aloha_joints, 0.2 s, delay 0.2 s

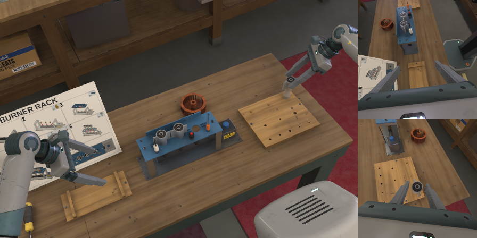R joints 83 58 -82 53 -61 79 -74, 722 -517 127, 24 52 -82, 91 -42 0, 56. L joints 73 54 -56 89 108 -90 125, 633 296 197, 0 -56 -83, -100 0 0, 120. Torso joints 659. Base. Camera -32 235 1162, 58 -21 -78, -41 -91 -6
[1.268, 0.950, -0.982, 1.554, 1.887, -1.576, 2.178, 0.94, 1.448, 1.012, -1.427, 0.921, -1.061, 1.370, -1.297, 0.44, 0.659, 0.000, 0.000, 0.000]

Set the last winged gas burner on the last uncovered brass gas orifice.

[1.268, 0.950, -0.982, 1.554, 1.887, -1.576, 2.178, 0.94, 1.453, 1.011, -1.451, 0.921, -1.046, 1.357, -1.301, 0.44, 0.659, 0.000, 0.000, 0.000]
